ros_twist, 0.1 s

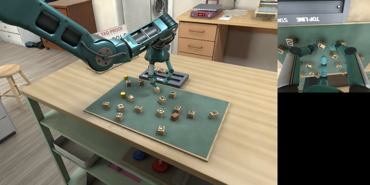R 560 -148 67, -8 -8 -99, -53 -84 11, 38, tips 0 -27 152, 23 13 152, -24 14 152. Base. Camera -90 -481 494, 69 46 -55, 52 -85 -6

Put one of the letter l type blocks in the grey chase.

twist: {linear: {x: -0.004, y: 0.007, z: -0.018}, angular: {x: 0.25, y: -0.15, z: 1.21}}
gripper: {position: 0.038}
thumb: {thumb_x: 0.000, thumb_y: 0.000, thumb_z: 0.000}
index: {index_x: 0.000, index_y: 0.000, index_z: 0.000}
middle: {middle_x: 0.000, middle_y: 0.000, middle_z: 0.000}
cmd_vel: {linear: {x: 0.000, y: 0.000}, angular: {z: 0.00}}
